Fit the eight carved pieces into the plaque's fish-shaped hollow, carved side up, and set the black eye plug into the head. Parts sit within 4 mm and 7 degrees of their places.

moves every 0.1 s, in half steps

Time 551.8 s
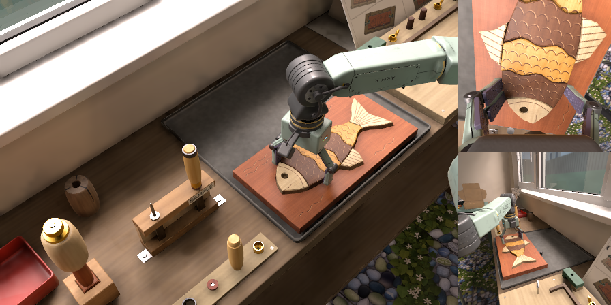C549 R526710420500600500579500439105e615657433

hold
hold
R500500500498500501510
R500500500498500501509
hold
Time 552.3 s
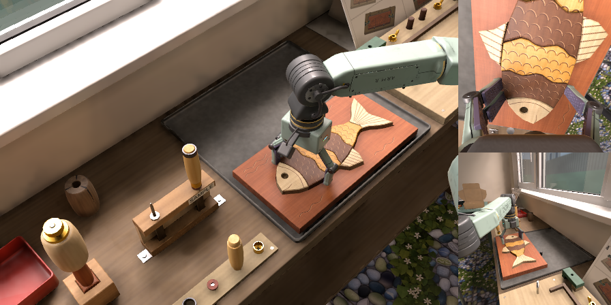C549 R526710420500600499579500439108e615657433

hold
hold
hold
R500498500
R500496500
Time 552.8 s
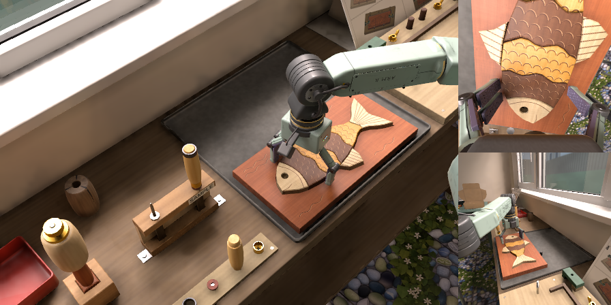C549 R526709420500600499579500439114e615657433

R501488502503498501500
R501478502
R503464512510494506500
R506450530524486517500
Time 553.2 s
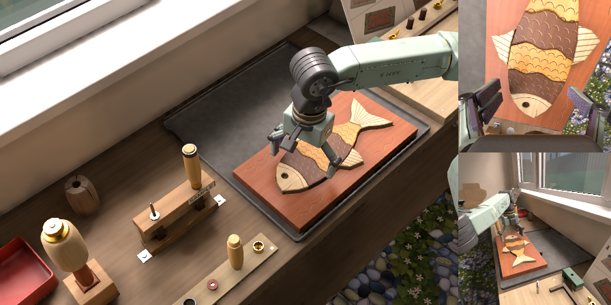C549 R527704422496600505581506442114e617655433

R510442548538478524500
R512442561551472527500e572494470
R514450571557466521500
R516458579560464513500
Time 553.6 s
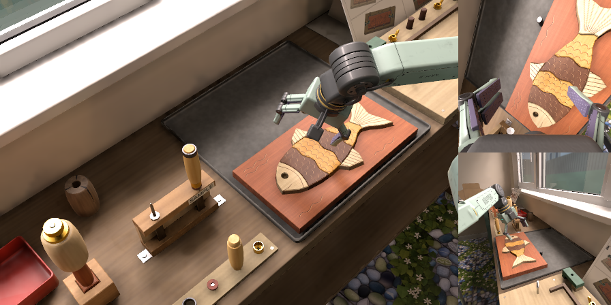C549 R529692435475589537588537469114e631653426

R520472588553462499500
R523486598540460483500
R527502602517460467500
R526516594491460458500
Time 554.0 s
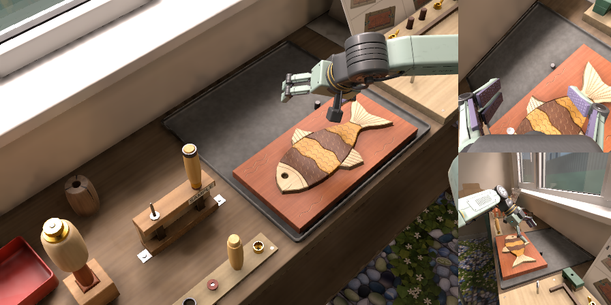C549 R535690455475584548596526504114e640650421

R524524582468462453500e456478524
R521526570454464456500
R516526557449468463500
R514526547450474471500
